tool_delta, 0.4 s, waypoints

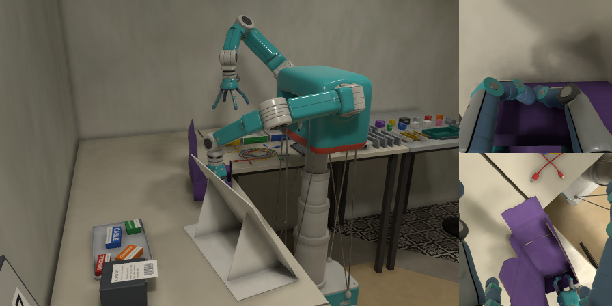R -3 424 1823, 2 100 0, 30 0 -95, 126, tips 0 -86 115, 86 0 115, 0 87 114, -77 0 122. L -58 685 1439, 1 100 -1, -74 0 -68, 11, tips 0 4 120, 8 0 112, 0 -20 120, -19 0 119. Base. Camera 1538, 0 34 94, 100 1 0

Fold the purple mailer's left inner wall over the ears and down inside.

R500500500i500500500m500500500r496500498 L481525502499500530489t502473475i491500495m505520489r519515488 B500500500
